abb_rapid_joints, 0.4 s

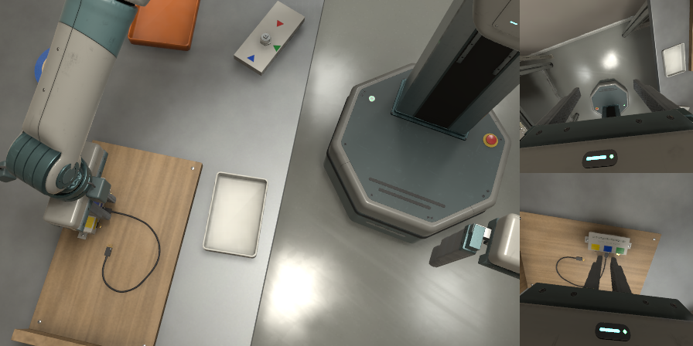R joints -58 134 15 66 137 -59 72, 642 -611 912, -1 0 -100, -99 -16 1, 20. L joints 113 10 -88 85 -68 98 -103, 572 -36 1160, 0 0 -100, 0 -100 0, 128. Torso joints 678. Camera 731 -280 1781, -27 -11 -96, -37 93 0
T_ROB_R: MoveAbsJ [-58.1,133.9,14.7,66.0,137.2,-59.3,71.8], vmax, fine, tool0;
T_ROB_R: g_MoveTo 20.1;
T_ROB_L: MoveAbsJ [113.2,10.1,-87.8,85.1,-67.7,97.9,-102.9], vmax, fine, tool0;
T_ROB_L: g_MoveTo 128.0;
Set_torso [678.0];

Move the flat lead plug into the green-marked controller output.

T_ROB_R: MoveAbsJ [-61.3,133.7,15.7,65.6,137.1,-57.0,71.8], vmax, fine, tool0;
